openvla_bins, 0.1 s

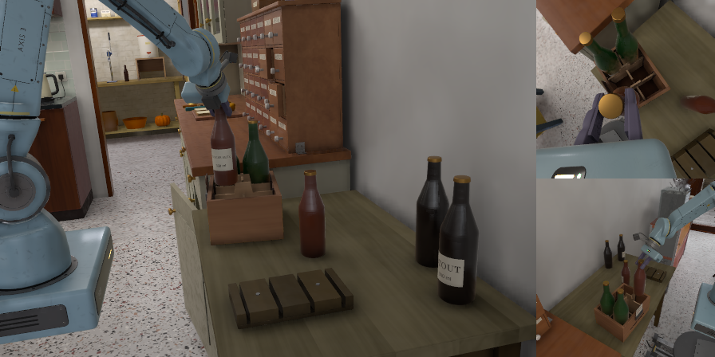R -100 -161 1121, 26 50 83, 95 3 -31, 27. Base. Camera 467, -6 -96 -27

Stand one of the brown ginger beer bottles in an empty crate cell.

128 130 128 128 128 128 2 128 128 128
